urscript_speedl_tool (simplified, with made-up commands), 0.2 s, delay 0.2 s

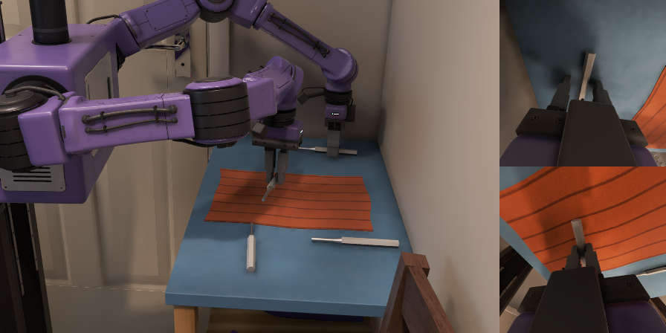R 64 543 1157, -1 100 0, 96 1 -28, 14. L 220 584 1417, 0 100 0, -19 0 -98, 44. Base. Camera 1377, 1 41 91, 100 -2 0

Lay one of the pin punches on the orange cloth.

right: speedl(in_tool([0.006, -0.001, 0.078, 0.00, 0.00, -0.02]), a=5)
right: rq_move(255)
left: speedl(in_tool([0.000, 0.000, 0.000, 0.00, 0.00, 0.00]), a=5)
left: rq_move(136)
set_base([0.000, 0.000, 0.00])
